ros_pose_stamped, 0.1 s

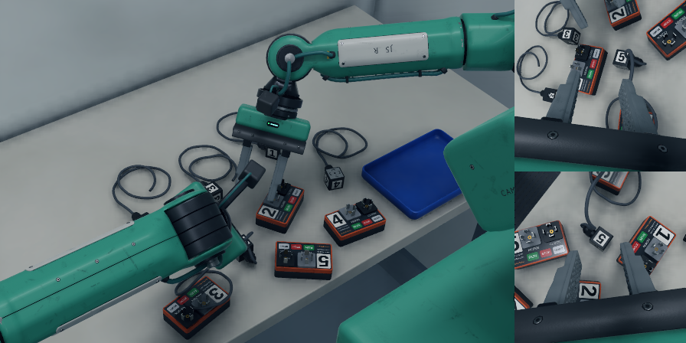R 582 -92 115, -28 48 -83, 71 69 16, 41. L 536 6 139, 49 -51 -71, -85 -13 -50, 41. Camera -92 432 959, 57 -45 -69, -59 -81 3
right_pose: {position: {x: 0.5820, y: -0.0924, z: 0.1155}, orientation: {x: -0.353, y: -0.889, z: -0.182, w: 0.229}}
right_gripper: {position: 0.0415}
left_pose: {position: {x: 0.5357, y: 0.0058, z: 0.1387}, orientation: {x: 0.648, y: -0.659, z: 0.383, w: 0.002}}
left_gripper: {position: 0.0413}

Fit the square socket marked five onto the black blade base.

right_pose: {position: {x: 0.5925, y: -0.0798, z: 0.1133}, orientation: {x: -0.286, y: -0.920, z: -0.149, w: 0.224}}
left_pose: {position: {x: 0.5270, y: 0.0089, z: 0.1385}, orientation: {x: 0.585, y: -0.709, z: 0.393, w: 0.003}}
